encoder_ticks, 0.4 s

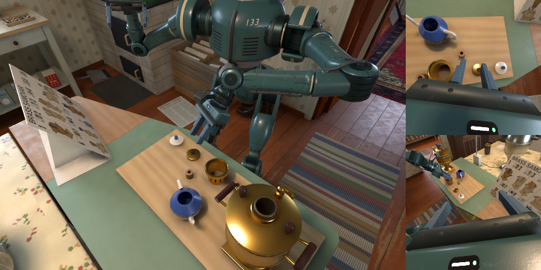R joints 10 57 64 133 -68 103 -3, 286 -346 363, 72 52 -46, 63 -77 13, 110. L joints 94 37 -95 115 -115 61 51, 491 38 142, 48 -34 -81, -58 -81 0, 34. Torso joints 319. Base. Camera 930 323 672, -60 -36 -71, -47 88 -4
2163,2701,2779,3560,1280,3219,2015,110,3118,2464,964,3356,735,2741,2626,34,319,0,0,2048

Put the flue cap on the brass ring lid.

2163,2701,2779,3560,1280,3219,2015,110,3030,2411,929,3345,616,2706,2665,34,319,0,0,2048
